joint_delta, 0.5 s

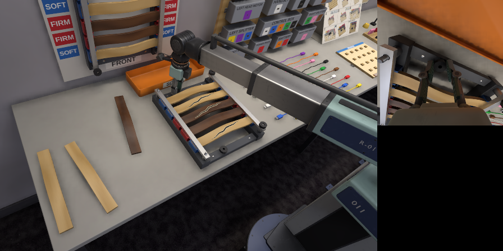R joints 74 83 178 178 0 -83 -14, 267 -780 799, 0 0 -100, -87 -49 0, 29. Torso joints 638. Base. Camera 726 -148 1517, -43 -47 -77, -84 53 14

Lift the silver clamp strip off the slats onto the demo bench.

R500504500500500496500515 B500500500
